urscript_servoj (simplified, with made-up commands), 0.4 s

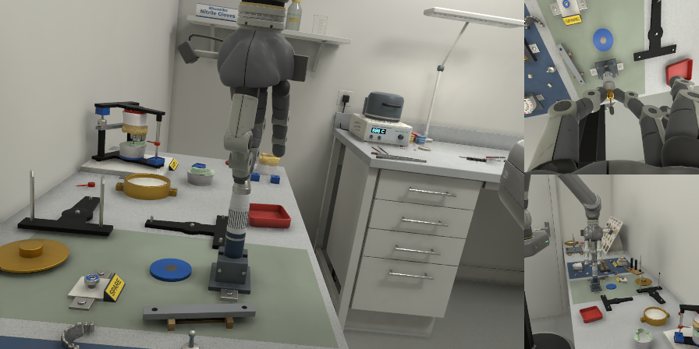R joints 33 19 35 126 -36 47 88, 481 -36 1041, 1 -8 -100, 13 -99 8, 6, tips 0 -19 175, 30 103 173, 0 11 177, -30 104 172. Torso joints 852. Camera 293 502 1181, 28 -92 -26, -94 -32 13
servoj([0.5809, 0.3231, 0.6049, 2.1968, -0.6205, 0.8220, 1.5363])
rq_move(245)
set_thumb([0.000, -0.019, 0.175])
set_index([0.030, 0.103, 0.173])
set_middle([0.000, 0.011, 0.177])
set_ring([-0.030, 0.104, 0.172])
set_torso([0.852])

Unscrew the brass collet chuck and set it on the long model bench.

servoj([0.7710, 0.3306, 0.7919, 2.2404, -0.6677, 0.7558, 0.7804])
rq_move(255)
set_thumb([0.000, 0.001, 0.167])
set_index([0.030, 0.097, 0.175])
set_middle([0.000, -0.019, 0.161])
set_ring([-0.030, 0.096, 0.175])
